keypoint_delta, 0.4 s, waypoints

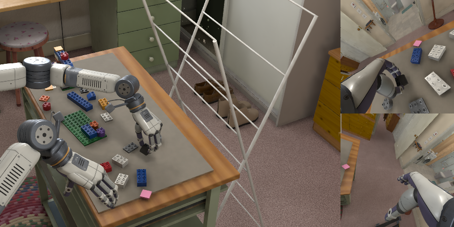R -165 919 858, 0 100 0, 100 0 -9, 96, tips 15 -12 123, 21 106 124, 4 106 125, -13 107 122, -28 104 102. L -39 1153 1311, 1 100 1, -75 0 67, 29, tips 15 -25 124, 24 -69 126, 6 -68 126, -10 -41 61, -22 -40 55. Base. Camera 1214, 2 61 79, 100 -4 0

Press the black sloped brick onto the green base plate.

R500500500 L430493563521500497473500498t500496499i500501500m500503499r500500501l500500500 B500500500
